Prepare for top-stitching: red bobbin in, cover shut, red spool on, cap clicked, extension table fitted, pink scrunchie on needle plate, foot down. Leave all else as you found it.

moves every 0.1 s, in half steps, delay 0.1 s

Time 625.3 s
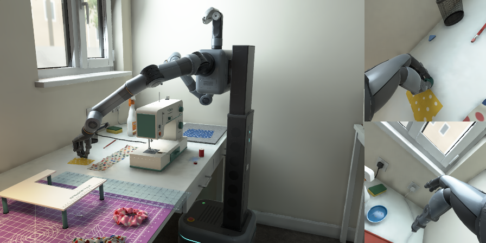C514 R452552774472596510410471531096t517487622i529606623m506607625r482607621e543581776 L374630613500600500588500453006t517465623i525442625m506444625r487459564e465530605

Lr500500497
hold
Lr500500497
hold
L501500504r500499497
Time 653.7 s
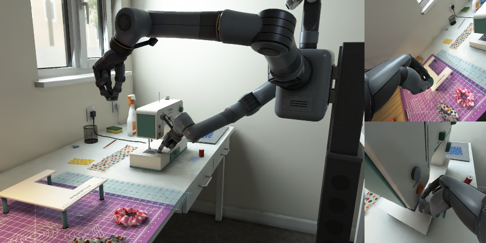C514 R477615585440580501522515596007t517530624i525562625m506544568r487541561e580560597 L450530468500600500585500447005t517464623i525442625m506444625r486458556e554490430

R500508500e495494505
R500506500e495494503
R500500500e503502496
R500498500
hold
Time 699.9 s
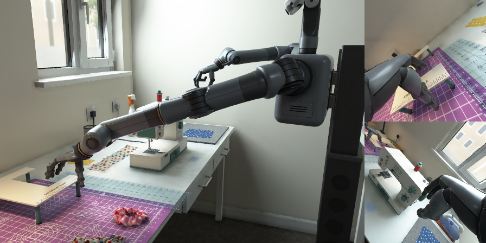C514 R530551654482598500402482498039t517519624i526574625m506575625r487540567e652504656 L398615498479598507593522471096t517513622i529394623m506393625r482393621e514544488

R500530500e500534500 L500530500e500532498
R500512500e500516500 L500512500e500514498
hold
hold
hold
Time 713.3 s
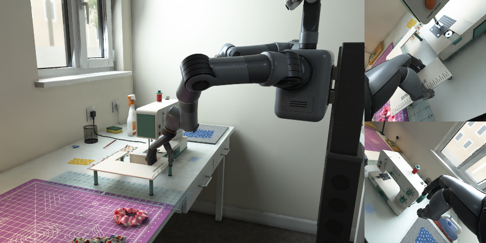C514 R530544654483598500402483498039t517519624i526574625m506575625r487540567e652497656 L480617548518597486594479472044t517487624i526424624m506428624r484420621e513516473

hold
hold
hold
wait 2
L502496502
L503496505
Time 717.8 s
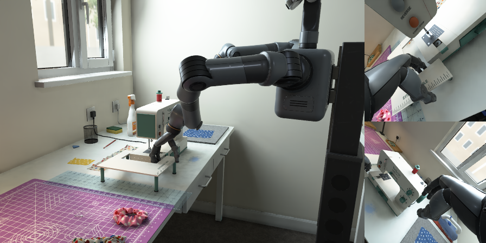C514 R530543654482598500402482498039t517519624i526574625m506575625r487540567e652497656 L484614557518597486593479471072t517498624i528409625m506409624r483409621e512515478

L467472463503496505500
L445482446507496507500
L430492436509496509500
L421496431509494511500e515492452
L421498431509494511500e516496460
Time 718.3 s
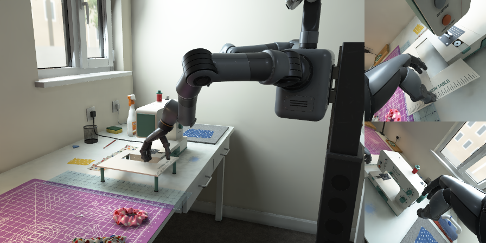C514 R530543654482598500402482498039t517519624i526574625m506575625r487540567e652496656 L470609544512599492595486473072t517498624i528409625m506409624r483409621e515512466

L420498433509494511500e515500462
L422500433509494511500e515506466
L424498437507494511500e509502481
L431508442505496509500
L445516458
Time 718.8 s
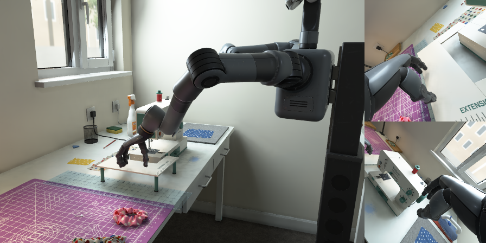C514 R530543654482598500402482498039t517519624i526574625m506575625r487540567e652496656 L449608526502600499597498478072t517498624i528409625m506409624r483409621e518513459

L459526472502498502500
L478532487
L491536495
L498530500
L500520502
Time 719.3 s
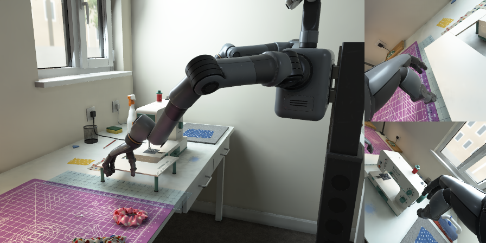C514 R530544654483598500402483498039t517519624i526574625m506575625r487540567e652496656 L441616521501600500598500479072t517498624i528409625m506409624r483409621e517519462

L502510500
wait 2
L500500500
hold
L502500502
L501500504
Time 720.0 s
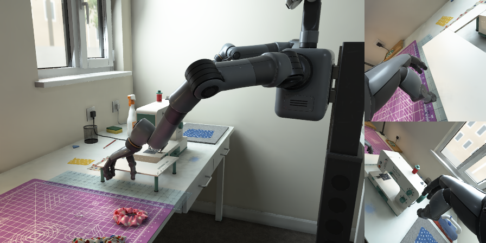C514 R530543654482598500402482498039t517519624i526574625m506575625r487540567e652496656 L441618521500600500598500479072t517498624i528409625m506409624r483409621e517520462

L503500508
L503498510
L505498511
L505500511
L505500511
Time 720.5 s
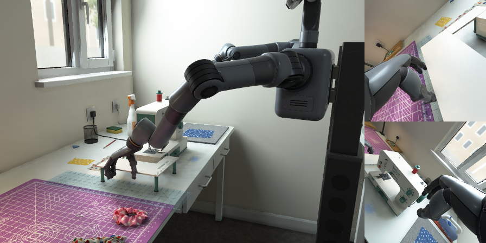C514 R530543654482598500402482498039t517519624i526574625m506575625r487540567e652496656 L442618523500600500598500479072t517498624i528409625m506409624r483409621e516520463

L505500511
L507498511
L507498511
L504498513
L504500513
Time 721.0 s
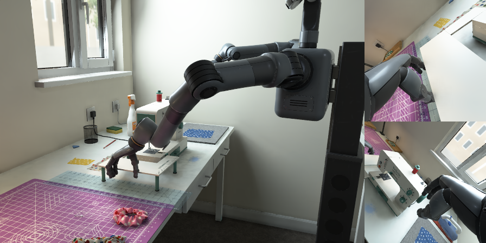C514 R530543654483598500402483498039t517519624i526574625m506575625r487540567e652496656 L443618526500600500598500479072t517498624i528409624m506409624r483409621e516520464

L506500513e497496508
L507500511
L505498511
L505498511i500501501
L505498511
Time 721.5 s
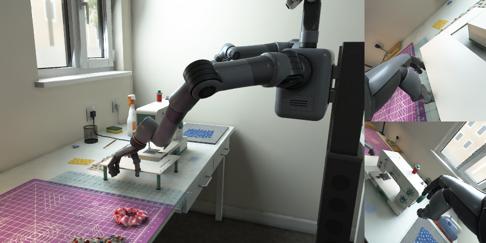C514 R530543654482598500402482498039t517519624i526574625m506575625r487540567e652496656 L444618529500600500598500479072t517498624i528409625m506409624r483409621e515520465

L505500511
L505500511
L505500511
L504500513
L504500513i500500499
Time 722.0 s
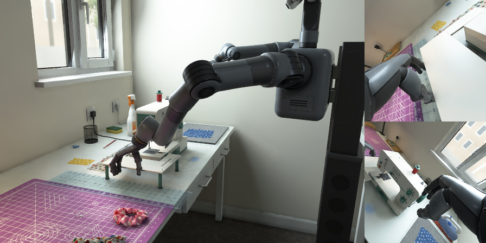C514 R530543654482598500402482498039t517519624i526574625m506575625r487540567e652496656 L445618532500600500598500479072t517498624i528410625m506409624r483409621e515521467

L505498511
L505498511
L505498511
L505500511
L504500513
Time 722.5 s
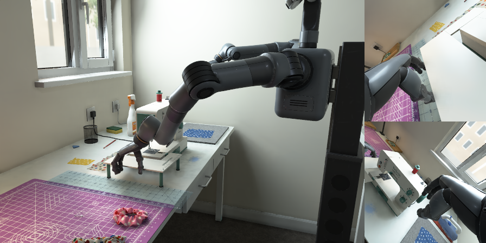C514 R530543654483598500402483498039t517519624i526574625m506575625r487540567e652496656 L447618535501600500598500479072t517498624i528410624m506409624r483409621e515521468

L504500513
L505498511
L505498511
L505498511
L505500511
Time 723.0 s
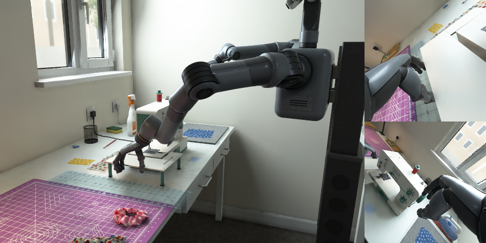C514 R530543654483598500402482498039t517519624i526574625m506575625r487540567e652496656 L448618538501600500598500479072t517498624i528409624m506409624r483409621e514522469

L505500511i500499500
L505500511
L504500513
L504500513i500500501
L505500511
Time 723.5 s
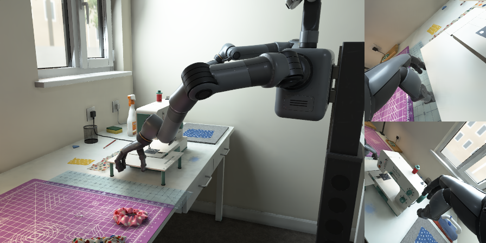C514 R530543654482598500402482498039t517519624i526574625m506575625r487540567e652496656 L449618541501600500598500479072t517498624i528409624m506409624r483409621e514522471

L505500511
L505500511i500501500e497496510
L504500513t500499500i500498500
L506500515t500494500i500501500m500502500
L500500500500500500500t501490500i500504500m500503500
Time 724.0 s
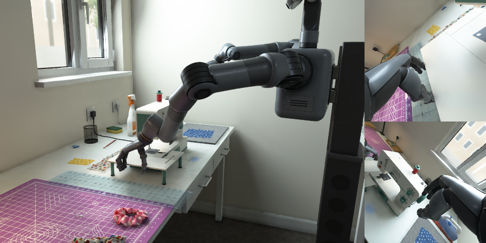C514 R530543653482598500402482498039t517519624i526574625m506575625r487540567e652496656 L449618542500600500598500480072t516497624i528408625m506409624r483409621e513522472

L500500500500502500500t501488500i500505500m500503500
Li500506500
Li500506500
hold
hold
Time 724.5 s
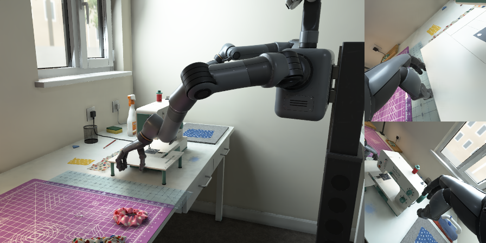C514 R530543654483598500402482498039t517519624i526574625m506575625r487540567e652496656 L449618542500600500598500480056t517485624i527413625m506412624r483409621e513522472

L502500498500504500500t500503500i500501500m500499500
R500500500 L499498490t500506500i500499500
L496492481500502500500t500508500i500501500m500501500r500504500
L492484473t500501500i500502500m500503500r500503500
L491476460t500498500i500504500m500505500r500505500
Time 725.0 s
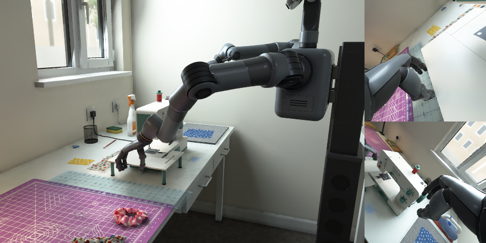C514 R530543654482598500402482498039t517519624i526574625m506575625r487540567e652496656 L448617540500600500598500478061t517491624i527414625m506412624r484411621e514521469

L493470449i500504500m500505500r500505500
L499470435500502500500t500499500i500500499m500501500r501506500
L506476424t500491500i500504500m500502500
L514484413500504498500t500499500i500502500m500502500r500502500
L521492406500504498500t500493499i500505500m500503500r500501500e537468438
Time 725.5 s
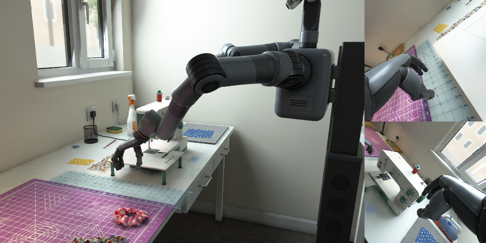C514 R530543654482598500402482498039t517519624i526574625m506575625r487540567e652496656 L448610523500600500597501477050t517485624i527418625m506417625r484418621e520514455

L524496400500504500500t500503500i500501500m500501500e540470441
L524498400500506500500i500499500
L524498400500506498500
R502500500 L523498402500504498500t500502500
L523498402500504498500
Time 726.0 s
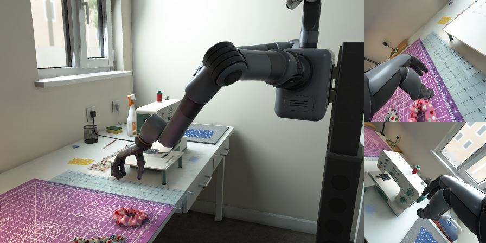C514 R530543653482598500402482498039t517519624i526574625m506575625r487540567e652496656 L455609496500600500596500472051t517487624i527419625m506419625r484418621e532507440

L526500401500504498500
L526500401500504500500
L523498406500504500500
L515500431
L509500461502502498500
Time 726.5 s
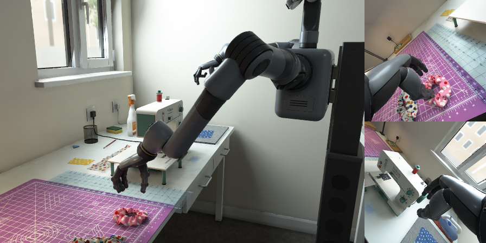C514 R530543653482598500402482498039t517519624i526574625m506575625r487540567e652496656 L461608471500600500595500469052t517487624i527419625m506419625r484418621e543502432

L505502476
L505502476
L507500475
L507500475e516506488
L505500475e514510488
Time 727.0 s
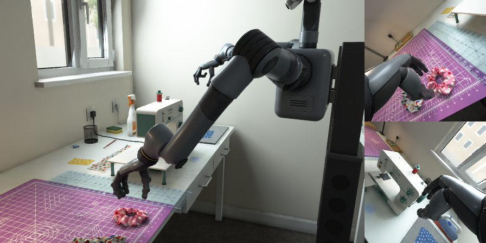C514 R530543654483598500402483498039t517519624i526574625m506575625r487540567e652496656 L463608464500600500595500468052t517487624i527419625m506419625r484418621e546502430

L507502475e516508486
L504500484e511506491
hold
hold
L500500502
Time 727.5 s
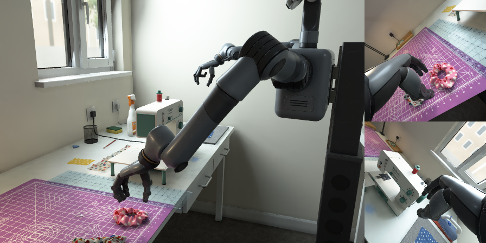C514 R530543654482598500402482498039t517519624i526574625m506575625r487540567e652496656 L464608460500600500594500467052t517487624i527419625m506419625r484418621e549503428

hold
R500500500
L500500500
hold
L499504504
L501512510
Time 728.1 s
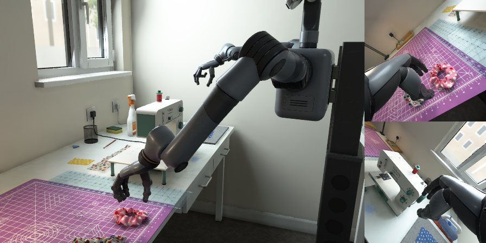C514 R530543654482598500402482498039t517519624i526574625m506575625r487540567e652496656 L464608460500600500594500467052t517487624i527419625m506419625r484418621e549503428

L504526517
L505540525500502500500
L506548527
L505550525
L504548519
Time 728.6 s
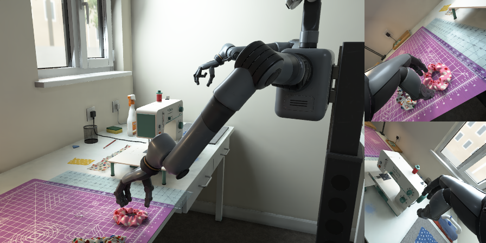C514 R530544654482598500402482498039t517519624i526574625m506575625r487540567e652496656 L465618466500600500594500466052t517487624i527419625m506419625r484418621e546512429

L502546512
L501540504
L502532500
L502524500
L500514500
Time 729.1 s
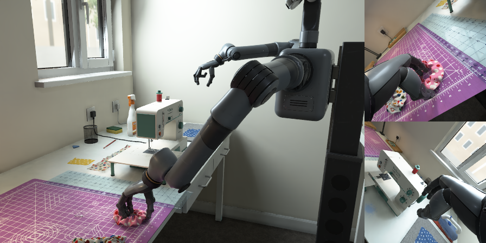C514 R530543654482598500402482498039t517519624i526574625m506575625r487540567e652496656 L465628467500600500594500467052t517487624i527419625m506419625r484419621e545521429

L500508500
L500502500
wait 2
Lt500499500i500501500m500501500
Lt500495500i500505500m500505500r500505500
hold
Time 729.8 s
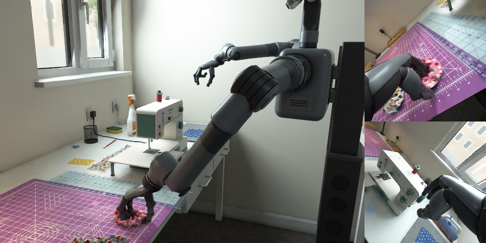C514 R530543654482598500402482498039t517519624i526574625m506575625r487540567e652496656 L465630467500600500594500467051t517487624i527420625m506419625r484419621e545522429

Lt500495500i500505500m500505500r500505500
Lt500496500i500505500m500505500r500505500
Lt500496500i500505500m500505500r500505500
Lt500496500i500505500m500505500r500505500
Lt500496500i500505500m500505500r500505500
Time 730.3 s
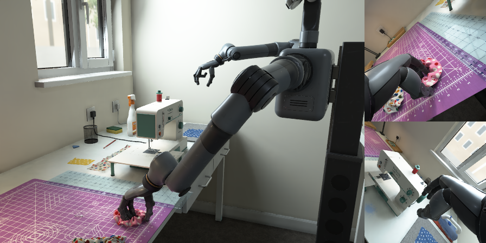C514 R530543654482598500402482498039t517519624i526574625m506575625r487540567e652496656 L465630467500600500594500467036t517480624i526428625m506428625r485427621e545522429

Lt500496500i500505500m500505500r500505500
Lt500496500i500505500m500505500r500505500
Lt500495500i500505500m500505500r500505500
Lt500495500i500505500m500505500r500505500
Lt500495500i500505500m500505500r500505500
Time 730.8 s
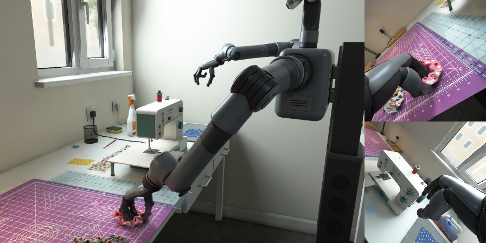C514 R530543654482598500402482498039t517519624i526574625m506575625r487540567e652496656 L465630467500600500594500467022t517474624i525436625m506435625r486435621e545522429

Lt500495500i500505500m500505500r500505500
Lt500495500i499505500m500505500r500505500
Lt500495500i499505500m500505500r500505500
Lt500495500i499506500m500505500r500505500
Lt500495500i499506500m500506500r500505500
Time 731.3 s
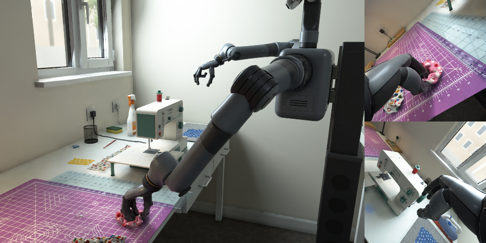C514 R530543654482598500402482498039t517519624i526574625m506575625r487540567e652496656 L465630467500600500594500467007t517466624i524443625m506443625r486443621e545522429

Lt500494500i499506500m500506500r500506500
Lt500494500i499507499m500506500r501506500
Lt500494500m500506500r501506500
Lt500492499m500504499
Li500505498
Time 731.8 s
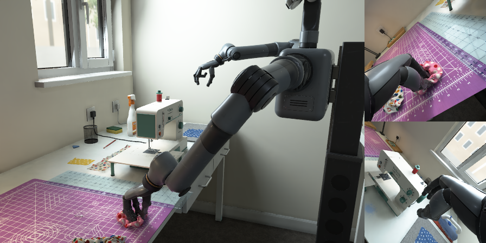C514 R530543654482598500402482498039t517519624i526574625m506575625r487540567e652496656 L465630468500600500594500467000t516463625i524449625m506450626r487451621e545522429

Lt502486495i499508497m500505497
Lt502481494i499511496m500506497
Lt502480493i499511496
Lm500506497
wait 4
L500502500
hold
hold
Ri500501500
Rt518509500i501513500m500506502r500499502
Rt543529491i503535494m500524503r500499517
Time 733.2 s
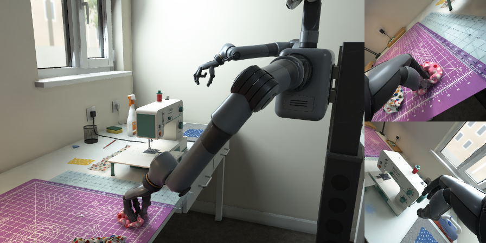C514 R530543654482598500402482498039t518519624i526575625m506575625r487540567e652496656 L465630467500600500594500467000t516462625i524449625m506451626r487452621e545522429

Rt551549475i506554482m500556493r498528547
Rt532561460i505548477m500560484r494579543
Rt500557459i503529482m500544480r492597513
Rt485537473i501512490
Rt488516490m500507494
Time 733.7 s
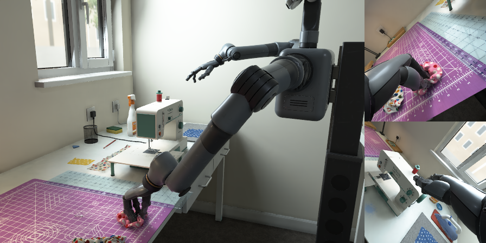C514 R530543654482598500402482498031t570593580i533637603m506643611r480624613e652496656 L465630467500600500594500467000t516463625i524449625m506451626r487452621e545522429

Rt493501501i499489510m500492505r500504497
Rt495486510i495459525m500452518r503472514
Rt488471512i492428525m500411498r507429510
Rt478460508i493427512m500416464r508410473
Rt469457497i496453500m500450451r505436449
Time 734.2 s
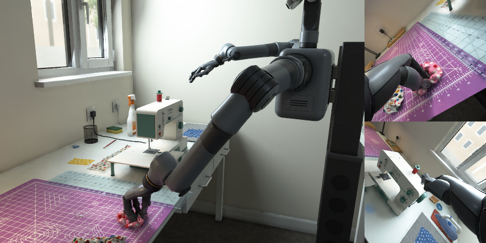C514 R530544654482598500402482498000t553582586i527585628m506574619r484584619e652496656 L465630467500600500594500467000t516462625i524449625m506451626r487452621e545522429

Rt477471495r501475460
Rt487486495i500496499
Rt492494495i500503501m500499497r500500494
Rt492494496i500504501 L500500498
R500504498496502501500t493495495m500500499 L500494498
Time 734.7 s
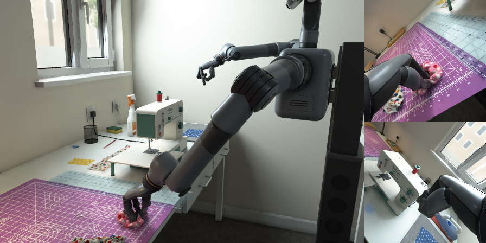C514 R530543654482598500402482498000t535550587i523538620m506544576r487540569e652496656 L465630467500600500594500467000t516462625i524449625m506451626r487452621e545522429

R501508494491504505500t493494495 L500486500
R501514490485506508500t494494495r500500499 L500474502
R500522488479508509500t494494494i501513506 L501460506
R498528484472510512500t495494495 L504442515
R496532481470512514500i501518509 L507428523
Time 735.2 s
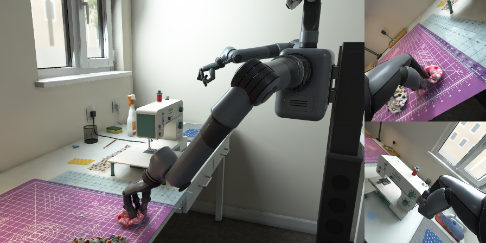C514 R529547651476596488403477506000t535547586i522531615m506544575r487540567e654497656 L465623468500600500594500467000t516462625i524449625m506451626r487452621e545514429

R496534481468512514500t495494495i501515508 L508416529
R496536483468514516500t495493495i501518508 L511412536500500500500
R496536485470514516500t495493496 L516418543499502504500
R496536483470512516500t496493496 L521430551501502506500
R494532481470510514500i502519509 L520446557505504509500
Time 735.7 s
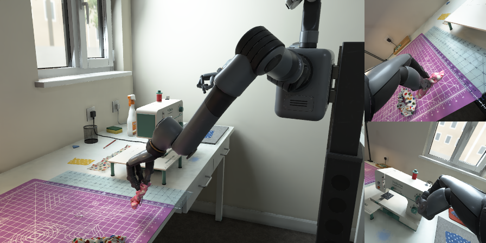C514 R528556645461585465409469526000t534543584i523538620m506544575r487540567e656503656 L469601478498600500594502466000t516462625i524449625m506451626r487453621e549497430

R495532479472510512500t498498497 L520462561507504511500
R492534483472510512500t498500498i500501501 L525474572508506515500
R494536485470512514500t497500498i500498499 L529482587509508519500
R496538487468514516500t497501499 L531488597511510522500
R496540487468514514500 L533490599513510524500
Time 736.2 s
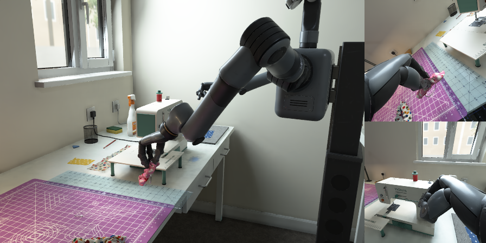C514 R526564639447567448416468544000t529541582i524548624m506544575r487540567e660530655 L475593498484598507591517462000t516462625i524449625m506451626r487452621e548498430

R494540485468514514500i500503501 L533490597513510524500e471538508
R492540483468514516500i500503501 L531490597511510524500
R492542483468514516500 L529492599511508524500
R491540481468512514500 L529500599513506524500
R491540481468512514500t500501498 L525502598515506524500
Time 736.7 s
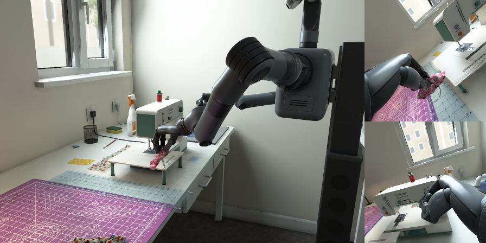C514 R524574635432542439427473563000t528541582i523547624m506544575r487540567e662560641 L482591525464591519581541458000t516462625i524450625m506451626r487453621e538512434

R488540482468514514500 L521508596515504524500e458590541
R489540480468514516500 L521510598515504526500e458594557
R488540482468512516500t500501498 L521512600515502526500
R488540484468512514500 L521514600515502524500
R486540486470514514500t500501498 L519514599515502524500e479590578
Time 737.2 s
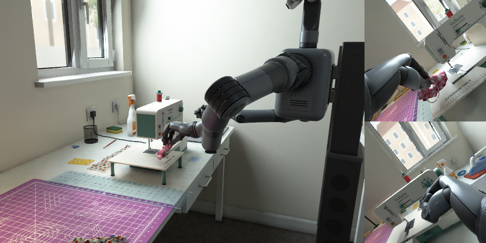C514 R520583630421513440438486577000t528542581i523547624m506544575r487540567e659578621 L487593553444577531567564462000t515462625i524450625m506451626r487453621e529538449

R486536486472512514500 L516512589513502522500e486572577
R487532488474510511500 L516510577511502520500e493558568
R489522492481508507500i500501500 L513508556508502513500
R493516495487506506500 L509506538507502509500
R497508495491504505500i500502500 L505502521
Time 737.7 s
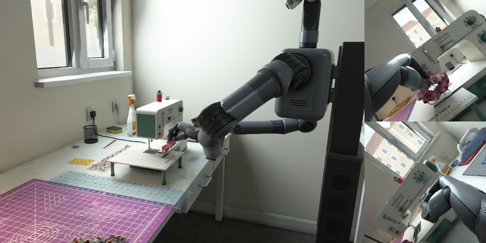C514 R517591628415492447447498585000t528542581i523546624m506544575r487540567e654585608 L490596573433563539554578468000t515462625i524450625m506451626r487453621e527553465

L503500506502502502500
hold
hold
L500500502
hold
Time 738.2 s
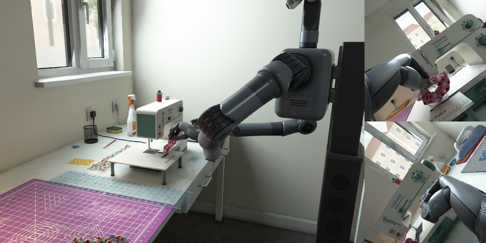C514 R516592627415489449448500586000t528542581i523546623m506544575r487540567e653585607 L491596575432561540552579469000t515462625i524450625m506451626r487453621e527553466

hold
hold
hold
hold
hold
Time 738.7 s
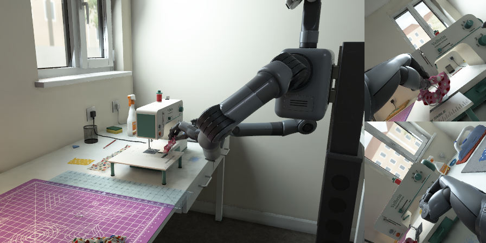C514 R516592628415489448448500586000t528542581i523546623m506544575r487540567e653585607 L490596575432561540553579469000t515462625i524450625m506451626r487453621e527553466

hold
L496502501502498502500
L489506505503494506500
R500500502 L482510512507490511500
L474512515508488515500
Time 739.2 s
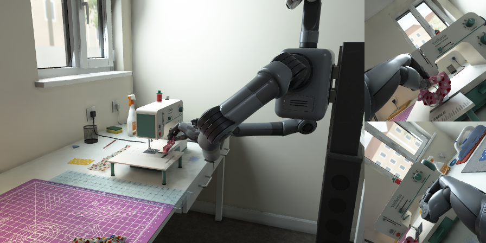C514 R516591628415489448448500586000t528542581i523546623m506544575r487540567e653585607 L488597576428557539550582473000t515462625i524450625m506451626r487453621e527556469

L472514516508488517500
L474516517508490515500
L478516513505492509500e501514534
L485518508
L491524505499498496500
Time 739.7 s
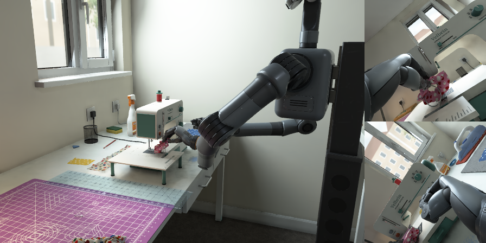C514 R516592628415489448448500586000t528542581i523546623m506544575r487540567e653586607 L481601580419547536543588481000t515462625i524450625m506451626r487453621e528561478

R500500498 L494530499497500492500
L496530499495500491500
L498530502495500491500
L495528503495500491500
R502500502 L492522503497500492500
